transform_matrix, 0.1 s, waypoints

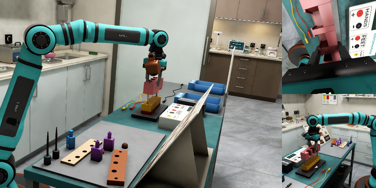R 505 567 171, 0 0 -100, 99 16 0, 50. Camera 1084 -755 480, -42 87 -25, 88 46 10
matrix: -0.165 0.986 0.000 0.505 0.986 0.165 0.004 0.567 0.004 0.001 -1.000 0.171; gripper: 0.050

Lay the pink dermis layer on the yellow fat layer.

matrix: -0.166 0.986 -0.001 0.505 0.986 0.166 -0.001 0.566 -0.001 -0.001 -1.000 0.129; gripper: 0.030
